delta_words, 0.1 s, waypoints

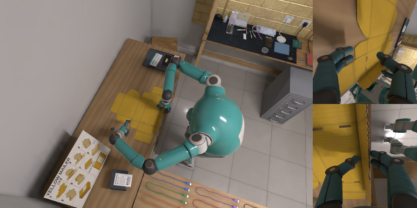R 112 1463 723, -5 100 0, 95 4 -32, 25, tips 0 -21 146, 12 20 147, -12 21 147. L -156 1444 575, 29 68 67, 22 -73 65, 56, tips 0 37 145, 12 -36 147, -12 -36 146. Base. Camera 1510, 3 88 47, 100 -4 0

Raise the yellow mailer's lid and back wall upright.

R down 1 tipleft 1 close 14t500507500i500492500m500492500 L left 27 down 8 away 7 tipaway 6 ccw 2 tipright 3 close 1t500500500i500500500m500500500 B500499500
